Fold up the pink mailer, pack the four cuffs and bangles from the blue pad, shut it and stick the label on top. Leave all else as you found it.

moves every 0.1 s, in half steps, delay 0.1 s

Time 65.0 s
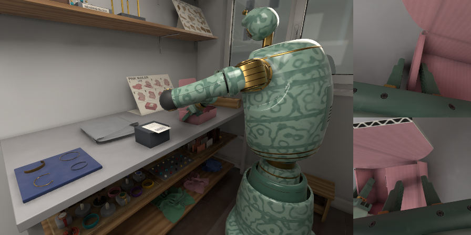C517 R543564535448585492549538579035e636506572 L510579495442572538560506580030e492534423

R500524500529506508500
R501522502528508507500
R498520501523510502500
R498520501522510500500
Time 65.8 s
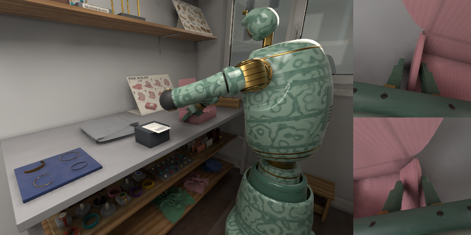C517 R543572534444577530559512580036e622510570 L510579495442572538560506580030e492534423

R502522508527516500500
R501514506518510500500
R499506503506504499500
hold
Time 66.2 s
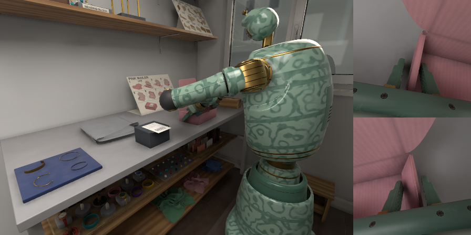C517 R543575535446570547566500575036e612513566 L510579495442572538560506580030e492534423

hold
hold
R503508507505506496464
R508510512507510492500
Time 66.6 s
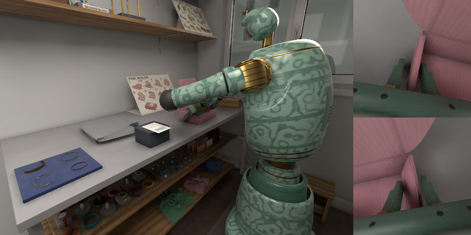C517 R544576535447570548567499575035e612513566 L510579495442572538560506580030e492534423

R505506511506508495500
hold
hold
hold
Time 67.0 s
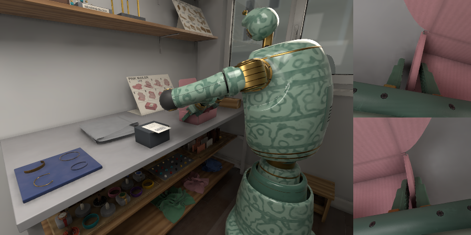C517 R545576536450571550568497573012e611513566 L510579495442572538560507580030e492534423

hold
hold
hold
R495504504507508497507
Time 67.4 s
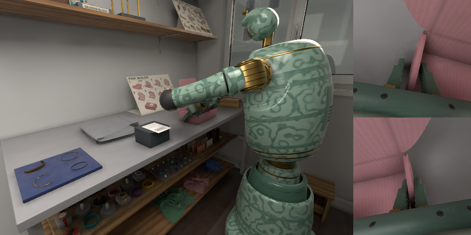C517 R545576536449571549568497573010e612513566 L510579495442572538560507580030e491534423

R496506506
R495512504506508495507
R495518504504506498500
R495522503502504499507
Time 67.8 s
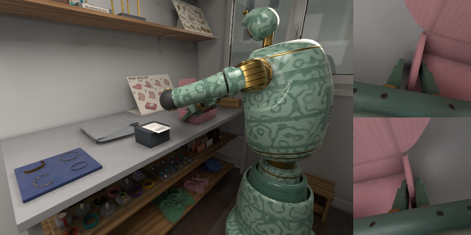C517 R545576537452570552570495572013e610513565 L510579495441572538560507580030e492534423

R496524502
hold
R495520503
hold
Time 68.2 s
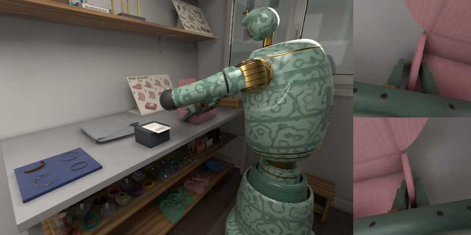C517 R545578537453572551570495571013e610514565 L510579495442572538560507580030e492534423

hold
hold
hold
R495516503
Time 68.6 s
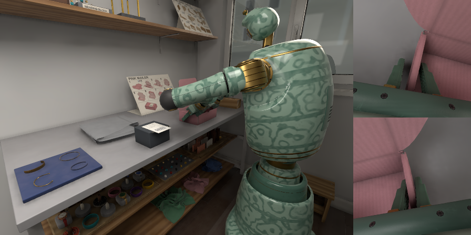C517 R545578537453572551570495571013e610514565 L510579495442572538560507580030e492534423

R495514503
R495518503
R495522503
hold
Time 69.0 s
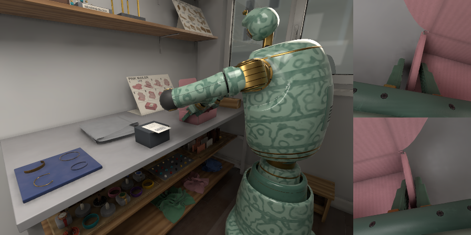C517 R545578537453572552570495571014e610514565 L510579495441572538560507580030e492534423

R495522503505502502507
hold
hold
hold
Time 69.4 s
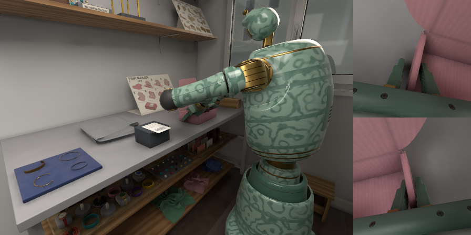C517 R546578537454572552570494571014e609514565 L510579495441572538560507580030e492534423

hold
R493518503506500504516 L496518500503498505540
L496518500503498505540
L496518500502498504540
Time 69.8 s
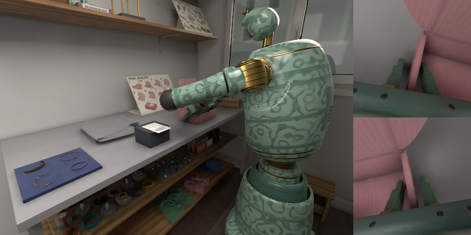C517 R545578536453572551570494571030e609514565 L510579495441572538560507580047e492534423

L496518500503498505540
L494518501503498505538
hold
hold
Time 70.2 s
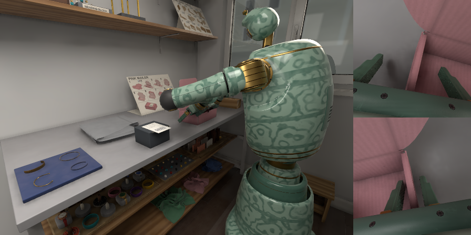C517 R545578536453572551569494572030e609514565 L510579495441572538560507580110e492534423

hold
L496500502504502505500
L496468502507504501500
R495500503504502505500 L498436501509506500500
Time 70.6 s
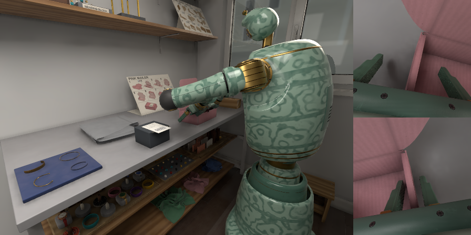C517 R545579536454572551569494572030e609514565 L510578495442572539561506579110e491534423

R493468503502498508500e506480504 L500424500507508497500e483454484
R492438502500494509500e518460509 L494428483502508490500e482446467
R497426499497494508500e525456510 L481436451493504486500
R511426499494494505500e540456514 L472446429486502480500
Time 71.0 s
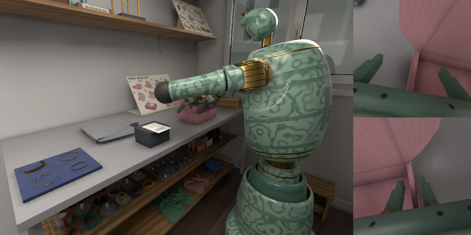C517 R544570537449571548567498574030e612509566 L509562492448574544565500576110e488525418

R530428503486492498500e568454520 L468454420480500477500
R549432510481492494500e594456523 L465462415480500477500
R564438513478492491500 L462470412481500478500
R572446516476490487500 L457480407481498480500
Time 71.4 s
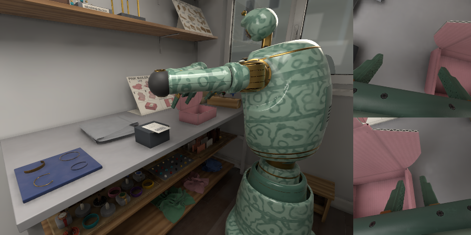C517 R552554538448577537563505578030e626499570 L501552474462586534565499576110e486514397

R580458523477490489500 L454488409484498481500
R586470530478490491500 L452496410485500483500
R587482533480488492500 L453498407486500485500
R588488535481486494500 L452498406486500485500
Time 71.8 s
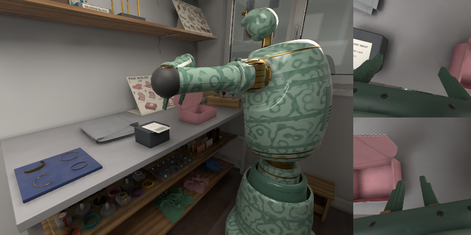C517 R570545544452585519557514581030e656498571 L491550454474594523565499576110e491510374

R589490537479486494500 L450498406486500485500
R589490537480488492500 L450498406487498486500
R589490537480488492500 L453498407487498486500
R589490537481486494500 L452500406487500486500
